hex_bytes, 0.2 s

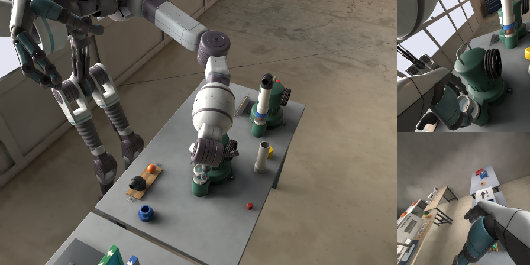R -241 340 573, 82 51 -24, -43 28 -86, 119, tips 21 -14 152, 30 130 154, 6 130 155. L 21 983 802, -1 100 -1, 31 -1 -95, 45, tips 22 -24 153, 35 -88 154, 9 -90 155. Base. Camera 1125, 1 70 72, 100 -1 0

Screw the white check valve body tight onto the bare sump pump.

8008008008008008000008008008008008008008008008007F88017FB8007FE7AE9EF8008008008047EF8048007F3805800800800
